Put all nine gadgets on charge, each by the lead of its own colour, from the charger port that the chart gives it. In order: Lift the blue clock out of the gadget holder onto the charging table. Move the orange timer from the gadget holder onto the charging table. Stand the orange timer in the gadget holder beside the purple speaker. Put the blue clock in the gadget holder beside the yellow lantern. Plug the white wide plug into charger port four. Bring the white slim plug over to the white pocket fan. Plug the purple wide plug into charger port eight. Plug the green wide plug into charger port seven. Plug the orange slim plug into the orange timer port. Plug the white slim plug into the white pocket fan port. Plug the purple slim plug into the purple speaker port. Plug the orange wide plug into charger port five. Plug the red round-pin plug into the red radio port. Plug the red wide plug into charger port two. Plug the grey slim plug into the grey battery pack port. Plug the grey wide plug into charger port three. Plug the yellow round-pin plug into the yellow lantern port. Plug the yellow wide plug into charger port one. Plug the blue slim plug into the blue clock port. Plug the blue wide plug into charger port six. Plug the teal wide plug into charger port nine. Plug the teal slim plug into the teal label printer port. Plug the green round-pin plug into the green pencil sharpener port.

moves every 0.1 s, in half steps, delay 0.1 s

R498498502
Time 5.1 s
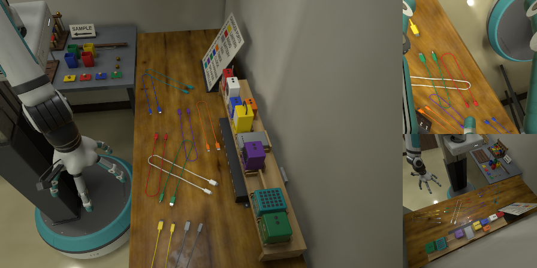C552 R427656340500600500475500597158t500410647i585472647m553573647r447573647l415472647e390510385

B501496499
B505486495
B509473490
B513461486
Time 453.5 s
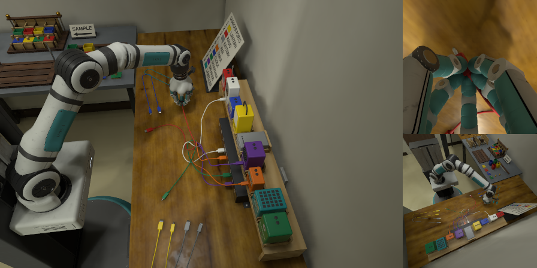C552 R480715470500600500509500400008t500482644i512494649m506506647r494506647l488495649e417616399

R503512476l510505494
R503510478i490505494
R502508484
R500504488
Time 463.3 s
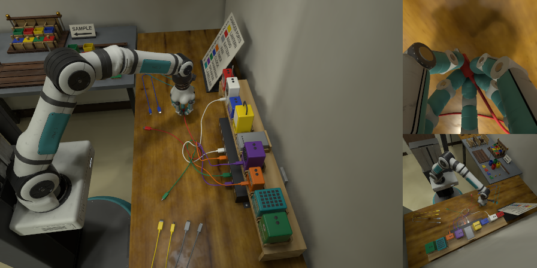C552 R482714457499600503517504402014t500477646i513496648m507509647r493509646l489496649e416609390

R498494498i485505491
Rm492491493
R500496498t500502499r507492494l517507490
Rr507492494
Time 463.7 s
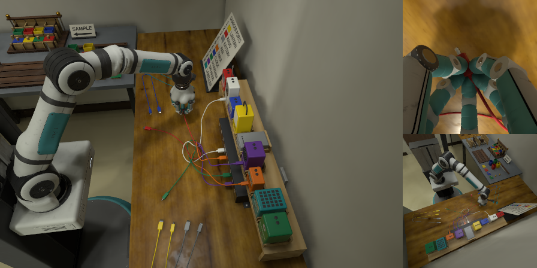C552 R482713457499600503517504402007t500482643i513495648m506506645r494506645l489495649e415609390

Rm493492494
hold
hold
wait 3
R496500508i486506492r506493495l516507490
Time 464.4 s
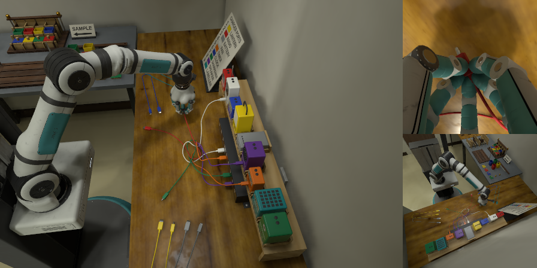C552 R482714457499600503517504402006t500483643i513495648m506506645r495506645l489495649e415609390

R496506518t500499501m493493496l515507491
R496514518i487505493m494494496r505494496
R496516512
R498514504l515507492
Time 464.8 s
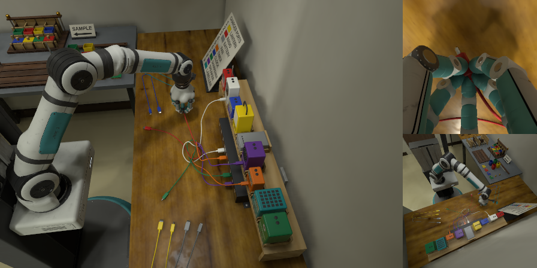C552 R482716461499600503517503402007t500482644i513495648m506506646r494506646l489495649e416611393

R498510496i488505493l515507493
R498508492
R500504492r506495496
R500502494
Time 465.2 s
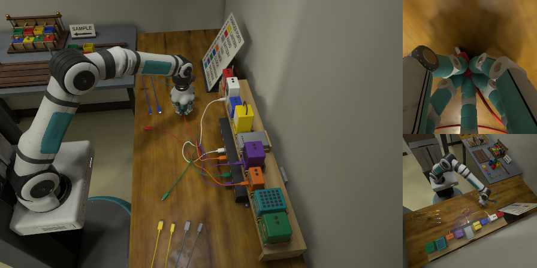C552 R482718460499600504517504402007t500482644i513495648m506506646r494506646l489495650e417612393

hold
Rr505494496l515506492
hold
hold
R498498498t500499501i488505494m495495496r505495496
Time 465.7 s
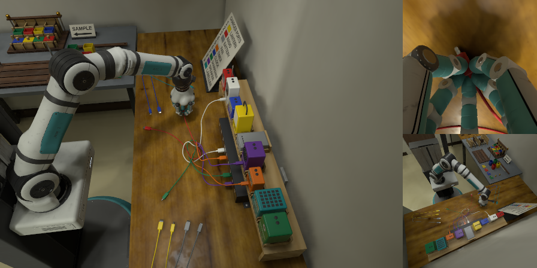C552 R482719460499600504517504402008t500482643i513495648m506506646r494507646l489495651e417612393

Rt500497502i494503496m498499498r502499498l508504495
Rt500494503i505500498m505509500r495508500l495500497
Rt500492503i511497498m509514501r491514501l483496499
R500496498t500493501i512496498m509514500r491514500l484495497
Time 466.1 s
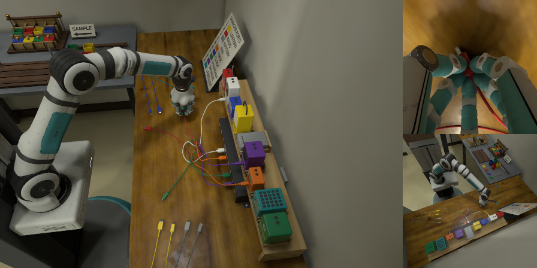C552 R482719460499600504517504402021t500477646i517495647m510513646r490513646l485495648e417612393

Rt500503501i504499500m503505501r497505501l494498498
R498494498t500502500i502499500m501502500r499502500l498499498
R498490498t500499500i503499500m501502500r498502500l498499499
R498474498t500493500i506498500m504505500r496505500l494498500
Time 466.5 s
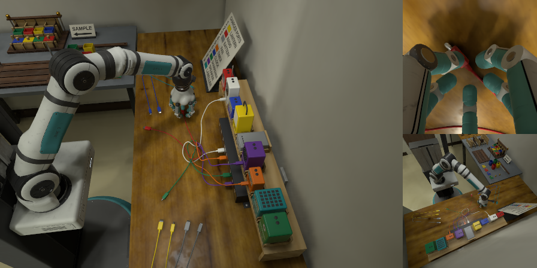C552 R482718460499600503517504402032t500476647i523493646m515520647r486519646l477492646e417611393

R498458498t500499500i501500500m500501500r499501500l499500500
R498446498t500498500i502499500m501502500r499502500l498499500
R500446498t500496500i504499500m502504500r497504500l496499500
R498466498t500493500i507498500m504506500r496506500l493498500
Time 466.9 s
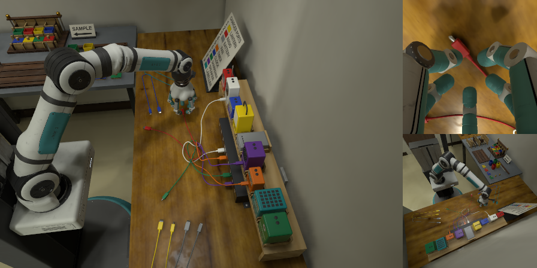C552 R482709460499600504517504402039t500473647i526492646m516522647r484522646l474491646e414609390

hold
hold
R500498498m501501500
R500500498i499500500m500499500r500499500l501500500
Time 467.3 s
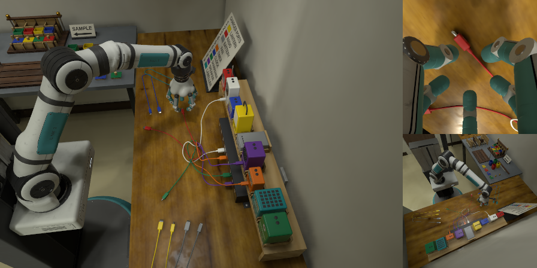C552 R482706460499600503517504402052t500467647i532490646m520528647r480527646l468490646e414608390

R498520504498492498500
R496540508496486498500t500501500
R496544506496490500500
R498536502
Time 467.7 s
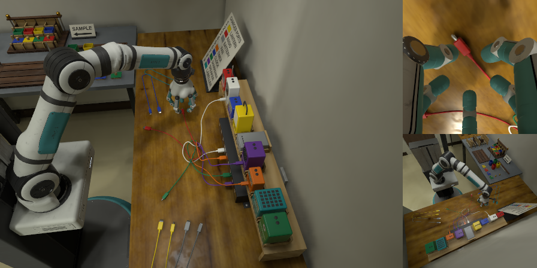C552 R482712461499600501523501403050t500467647i531490646m520527647r480527646l469490646e416611393

R498528500
R498520498
R500514498
R500510498
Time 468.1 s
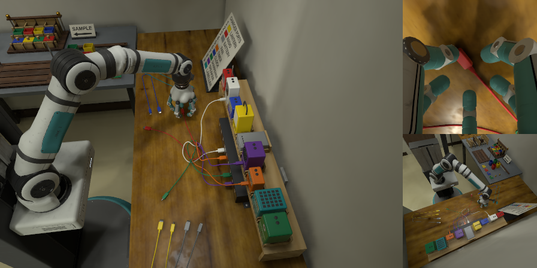C552 R482718461499600501524501403050t500467647i531490646m520527647r480526646l469490646e417613395

R498508498
R498508498
R498510496
R498512496t500499500
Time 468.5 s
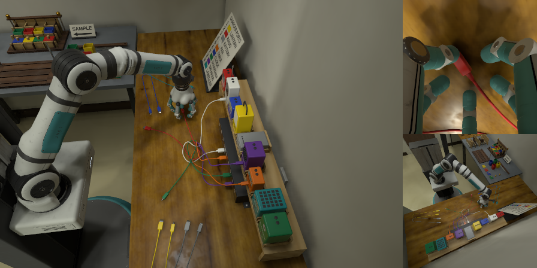C552 R482720462499600502524502403049t500468646i531490646m520527647r480526646l469490646e417613395

hold
Rt500498501
hold
hold
Rt500497501i498501500m498497500r502498500l502501500
